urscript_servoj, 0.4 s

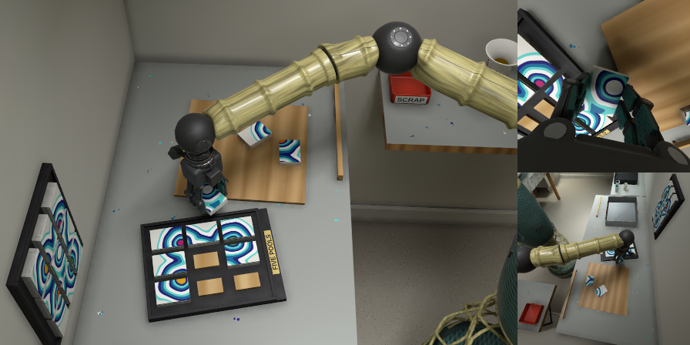R joints 102 4 71 62 110 84 74, 878 127 77, -5 -4 -100, -34 -94 6, 54. Torso joints 547. Base. Camera 375 908 1384, 26 -55 -80, -90 -44 1
servoj([1.7886, 0.0758, 1.2391, 1.0830, 1.9270, 1.4681, 1.2867])
rq_move(131)
set_torso([0.547])
set_base([0.000, 0.000, 0.0000])

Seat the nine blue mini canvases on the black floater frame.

servoj([1.7697, -0.0422, 1.2827, 1.0849, 1.8668, 1.4853, 0.7559])
rq_move(150)
